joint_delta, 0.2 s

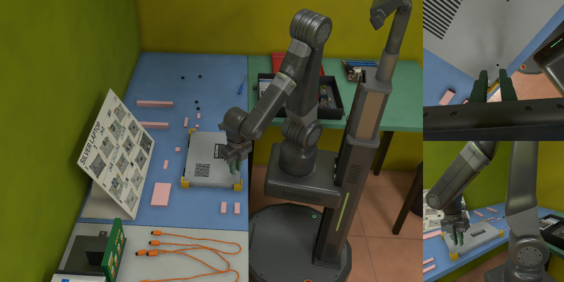R joints -56 13 118 0 49 -87, 275 203 65, -1 0 -100, -61 -79 1, 18. Torso joints 373. Base. Camera 95 1314 1151, 18 -74 -65, -97 -24 0

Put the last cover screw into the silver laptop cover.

R588479526499496477500 B500500500
